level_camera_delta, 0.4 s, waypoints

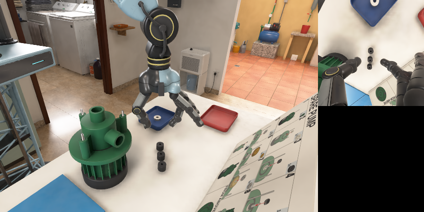R 14 349 501, 5 100 0, 100 -5 8, 54, tips 0 -40 176, 30 119 162, 0 37 178, -30 117 163. Base. Camera 467, 2 51 86, 100 -3 0

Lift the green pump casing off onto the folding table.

R473382483500500501536t500480500i500506496m500519500r500507494 B500500499
